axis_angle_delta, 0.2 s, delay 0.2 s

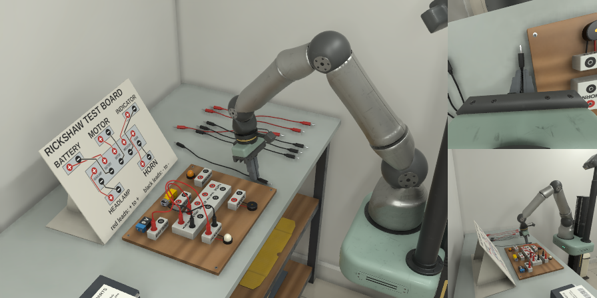R 460 14 18, -21 3 -98, 12 99 0, 4. Camera -100 1265 1048, 39 -73 -56, -89 -46 -2

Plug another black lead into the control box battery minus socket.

position: -0.8 -0.8 -0.3; gripper: 0.0
